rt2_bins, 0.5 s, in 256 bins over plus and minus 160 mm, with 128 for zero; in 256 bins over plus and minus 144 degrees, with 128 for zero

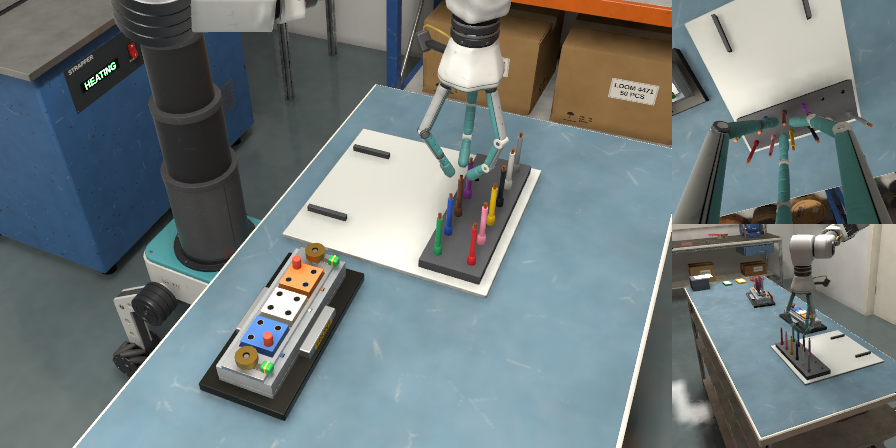R 620 -140 113, -1 0 -100, 74 67 -1, 20, tips 0 -16 200, 14 8 200, -14 8 199. Base. Camera 868 -935 754, -37 64 -67, 89 46 -5

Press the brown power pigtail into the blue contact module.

0 128 128 126 128 128 128 226 128 128 128 128 128 128 128 128 128 128 128 128
